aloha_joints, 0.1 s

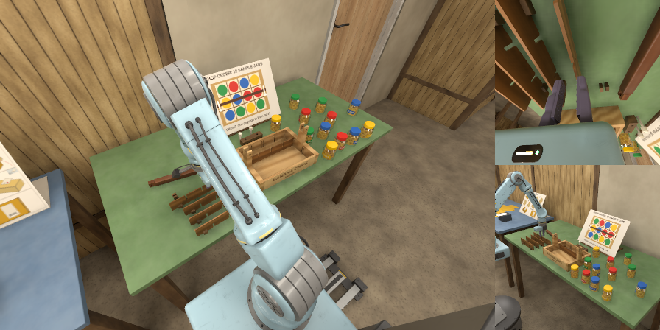R joints -9 45 -16 113 19 31 55, 531 -23 72, -1 0 -100, 100 0 -1, 20. Torso joints 526. Base. Camera 5 140 752, 55 -38 -75, -57 -82 0
[-0.160, 0.781, -0.283, 1.967, 0.329, 0.536, 0.964, 0.28, 0.526, 0.000, 0.000, 0.000]

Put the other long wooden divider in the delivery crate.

[-0.153, 0.798, -0.275, 1.961, 0.338, 0.523, 0.962, 0.28, 0.526, 0.000, 0.000, 0.000]
